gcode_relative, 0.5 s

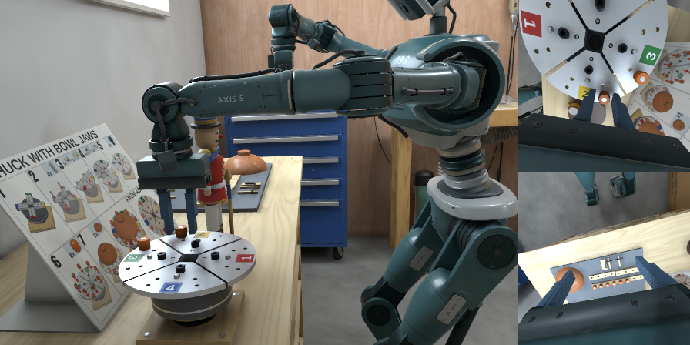R 402 -108 284, 0 0 -100, 0 100 0, 110. L 554 463 126, -1 0 -100, 100 0 -1, 30. Base. Camera 326 1140 403, 13 -96 -26, -99 -12 -6

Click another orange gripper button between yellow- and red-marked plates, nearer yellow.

T2 G91 G1 X-6.3 Y-0.9 Z18.5 A-0.3 B-0.3 C0.0 S32.7
